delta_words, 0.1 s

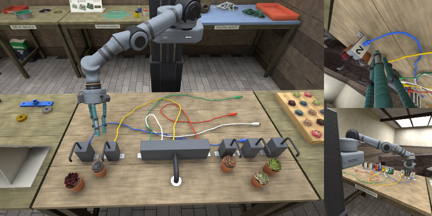R -291 635 453, 6 80 -59, -10 59 80, 28. Base. Camera 719, 0 72 69, 100 0 0

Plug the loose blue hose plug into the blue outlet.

R right 56 up 3 away 2 ccw 7 B500500500
